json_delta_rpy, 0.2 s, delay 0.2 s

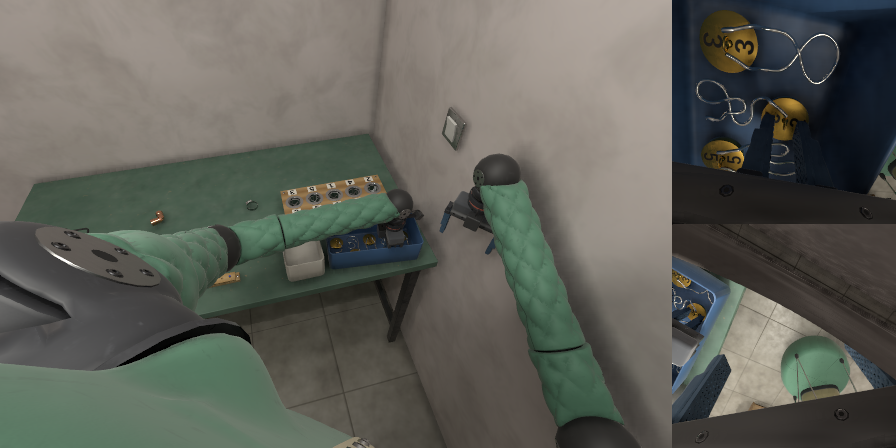R 736 77 248, 0 0 -100, 0 -100 0, 110. L 751 280 29, 0 0 -100, -75 -66 0, 20. Camera 129 50 900, 53 38 -76, 58 -82 0

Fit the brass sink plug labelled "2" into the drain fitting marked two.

{"left": {"grip": 0.00}}
